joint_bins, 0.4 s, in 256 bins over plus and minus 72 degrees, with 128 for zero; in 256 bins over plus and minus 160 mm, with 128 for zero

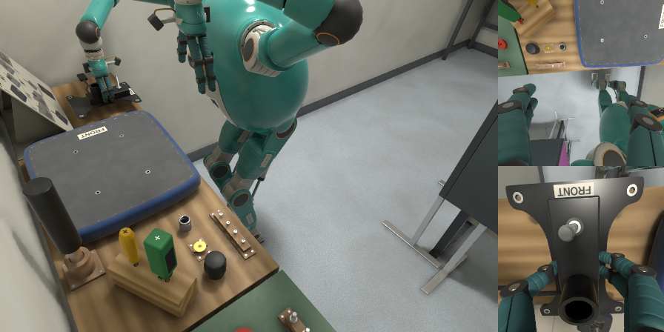R joints 88 74 -75 114 86 -78 -36, 453 -243 829, 1 0 -100, -12 99 0, 50, tips 0 -37 145, 12 31 146, -12 29 146. L joints 43 124 15 117 -43 104 -46, 297 324 1160, 0 0 -100, 0 -100 0, 126, tips 0 75 145, 12 -74 147, -12 -74 147. Torso joints 426. Base. Camera 535 989 1523, -37 -63 -68, -88 48 4

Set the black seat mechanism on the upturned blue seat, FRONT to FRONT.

130 130 130 129 131 125 128 72 128 128 128 128 128 128 128 128 128 128 128 128 128 128 128 128 255 128 128 128 128 128 128 128 128 128 128 128 128 128
